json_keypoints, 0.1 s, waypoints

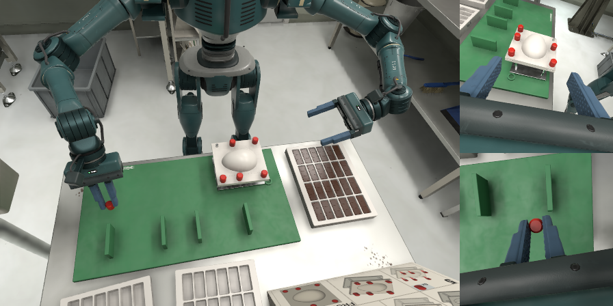R 593 -334 127, 44 8 -89, 19 -98 1, 18. L 461 223 206, 7 -92 -38, -100 -8 2, 90. Base. Camera 887 -112 759, -54 12 -83, 13 99 6
{"right": {"points": [540.1, -343.7, 234.6, 589.4, -315.5, 127.3, 596.7, -352.5, 127.5]}, "left": {"points": [452.2, 333.7, 250.7, 406.1, 218.3, 206.5, 515.3, 227.4, 204.7]}, "base": [0.0, 0.0, 0.000]}

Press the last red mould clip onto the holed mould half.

{"right": {"points": [499.8, -281.5, 245.1, 548.4, -258.5, 137.4, 553.6, -277.8, 137.4]}, "left": {"points": [451.6, 333.3, 250.9, 406.7, 217.5, 206.7, 515.7, 227.7, 204.7]}, "base": [0.2, 0.6, 0.000]}
